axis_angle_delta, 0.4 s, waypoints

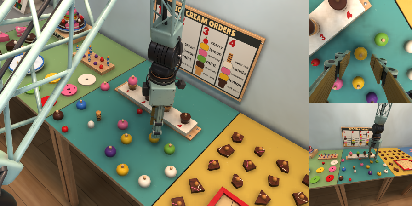R 683 140 74, 0 0 -100, -71 -71 0, 59. Camera 62 -288 883, 60 43 -67, 64 -76 9

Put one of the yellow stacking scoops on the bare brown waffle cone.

position: 0.0 -0.1 -4.6; rotation: -0.40 0.86 -0.31 0.1
